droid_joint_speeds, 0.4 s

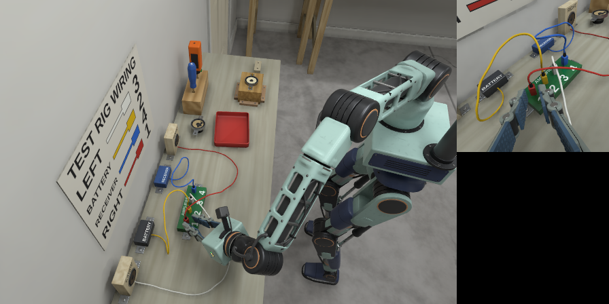R joints -58 73 12 60 -75 73 -52, 518 468 60, 74 -36 -57, -43 -90 2, 23. Torso joints 428. Camera 310 846 902, 18 -60 -78, -95 -31 2

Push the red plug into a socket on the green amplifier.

[-0.11, -0.26, 0.05, 0.20, 0.09, 0.15, 0.02, 0.68, 0.000]
